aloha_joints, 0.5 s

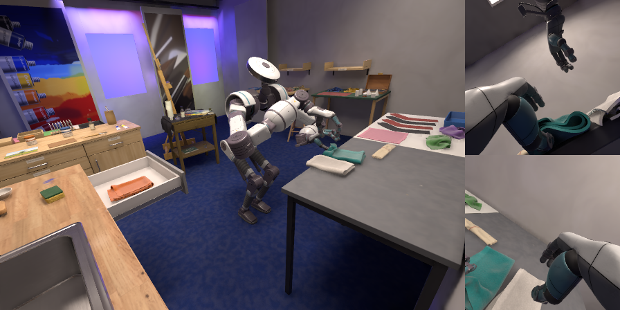R joints 110 45 -60 131 41 -94 67, 702 -91 991, 29 3 -96, 96 6 29, 59, tips 21 18 154, 30 98 155, 6 98 155. L joints 71 48 -73 135 -59 -73 90, 657 75 863, 93 -9 -35, -34 3 -94, 66, tips 21 -15 153, 30 -101 155, 6 -101 154. Torso joints 282. Base. Camera 1192 -1222 1407, -70 59 -41, 67 74 -8
[1.234, 0.845, -1.267, 2.363, -1.030, -1.276, 1.563, 0.56, 0.021, -0.015, 0.153, 0.030, -0.101, 0.155, 0.006, -0.101, 0.154, 1.916, 0.791, -1.040, 2.292, 0.715, -1.647, 1.173, 0.50, 0.021, 0.018, 0.154, 0.030, 0.098, 0.155, 0.006, 0.098, 0.155, 0.282, 0.000, 0.000, 0.000]

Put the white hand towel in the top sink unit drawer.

[1.239, 0.841, -1.260, 2.350, -1.022, -1.267, 1.567, 0.56, 0.021, -0.014, 0.153, 0.030, -0.101, 0.155, 0.006, -0.102, 0.154, 1.916, 0.791, -1.040, 2.292, 0.715, -1.647, 1.173, 0.50, 0.022, 0.018, 0.154, 0.030, 0.098, 0.155, 0.006, 0.098, 0.155, 0.282, 0.000, 0.000, 0.000]
